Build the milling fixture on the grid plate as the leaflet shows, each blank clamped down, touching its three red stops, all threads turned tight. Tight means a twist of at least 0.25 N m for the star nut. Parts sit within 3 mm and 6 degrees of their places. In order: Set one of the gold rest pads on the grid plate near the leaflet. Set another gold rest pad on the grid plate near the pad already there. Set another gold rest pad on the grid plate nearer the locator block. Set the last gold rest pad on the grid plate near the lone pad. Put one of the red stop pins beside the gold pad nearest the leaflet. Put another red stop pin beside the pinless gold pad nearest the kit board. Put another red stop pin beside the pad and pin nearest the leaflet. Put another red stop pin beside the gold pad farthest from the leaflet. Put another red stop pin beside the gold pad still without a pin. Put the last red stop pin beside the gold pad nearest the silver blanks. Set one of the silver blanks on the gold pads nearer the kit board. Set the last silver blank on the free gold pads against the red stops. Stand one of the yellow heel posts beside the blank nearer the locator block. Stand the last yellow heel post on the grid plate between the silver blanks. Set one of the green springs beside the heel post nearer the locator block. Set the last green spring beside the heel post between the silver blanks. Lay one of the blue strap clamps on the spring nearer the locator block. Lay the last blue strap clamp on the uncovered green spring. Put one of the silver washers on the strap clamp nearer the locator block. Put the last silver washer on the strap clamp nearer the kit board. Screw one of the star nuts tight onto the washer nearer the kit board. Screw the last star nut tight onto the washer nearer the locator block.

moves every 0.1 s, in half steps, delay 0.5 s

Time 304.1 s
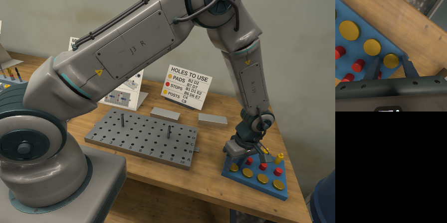C536 R568634354500600500407500464048e516506344

R498476500
R493452504
R470436514
R443436529500502500500
R421442540e429440522
R408450546
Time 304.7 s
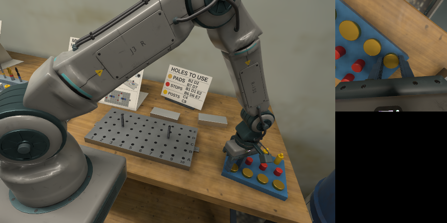C536 R568634354500600500407500464035e516506344

R403460549500502502500
R401468551500504502500
R399474550
R397476550500502500500
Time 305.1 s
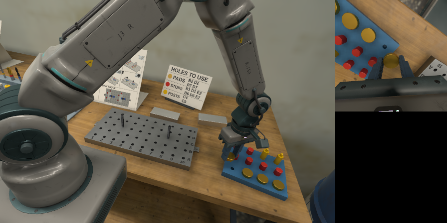C536 R561621358501600500406501465035e508496344

R399480550500502500500
R400484552499504502500
R398488552
R396490553500502502500
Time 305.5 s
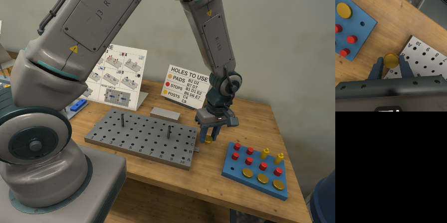C536 R541614368500600500406500467035e493486348

R395492551500502500500
R397494550500502500500
R398500552500502500500e441494521
R398502552500502502500e444498524
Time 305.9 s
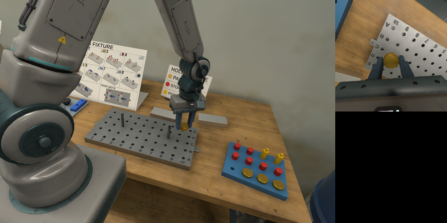C536 R520610379500600500405500469035e479479351

R396506553500504502500
R398510552
R397518550
R399526550500502500500
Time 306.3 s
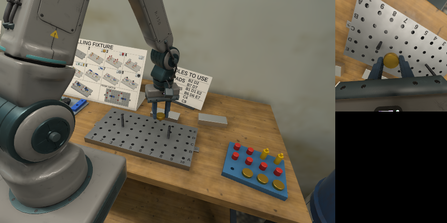C536 R498608389501600500405501470035e466476354

R405538548500504502500
R414548542
R438554532
R463554517
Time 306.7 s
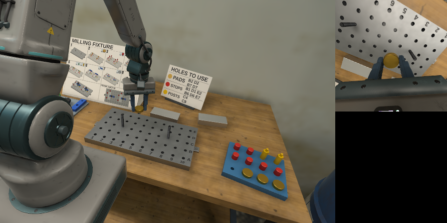C536 R477610400500600500404500472035e455476359

R485546508
R497534503
R500518500
hold
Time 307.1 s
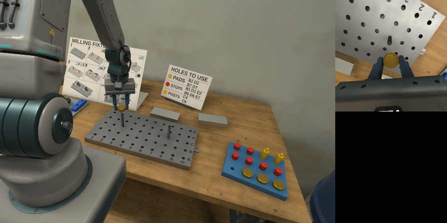C536 R458619409500600500404500474035e446481369

hold
hold
R504504499
R504510499500502500500
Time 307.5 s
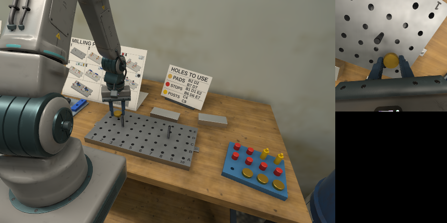C536 R455628411500600500404500473035e445488377

R504516499
R500518500
R500520500
R500518500
R500512500
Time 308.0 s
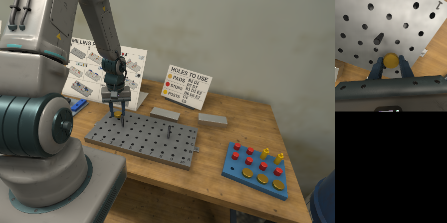C536 R455628411500600500404500474035e445488378

hold
hold
R500502500500500500513
hold
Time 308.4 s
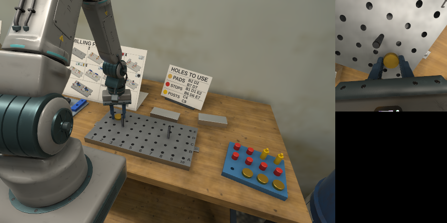C536 R456632411500600500403500474035e446491380

hold
hold
hold
hold
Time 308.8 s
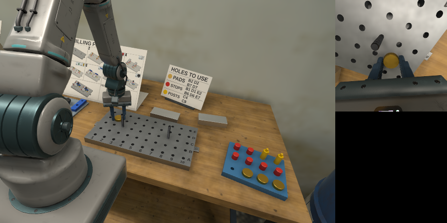C536 R456633411500600500403500474035e447492381

R508478498
R521454495
R555446490500498500500
R587454485
R608462479500498500500
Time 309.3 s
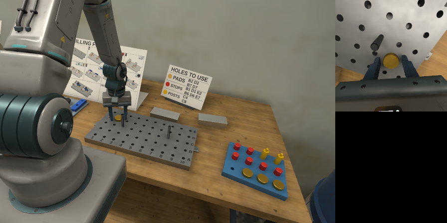C536 R456633411500600500403500474048e447492381

R611468474500498500500e552484469
R612474470500496498500e551490473
R610478471
R613480466
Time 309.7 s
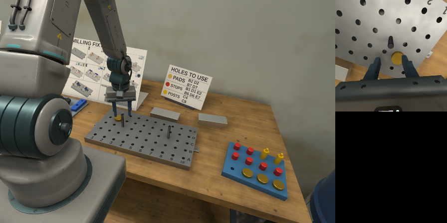C536 R463625409500600500404500474048e449487376

R612482462500498500500
R609486458
R609488456500496500500
R608490453
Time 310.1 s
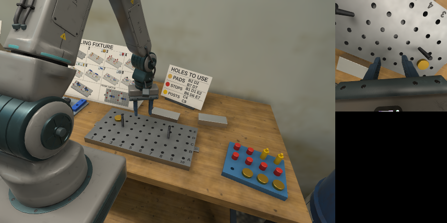C536 R486619404500600500404500472048e460484369

R607490451500498498500
R604492447500498498500
R601494444
R602498439500498500500
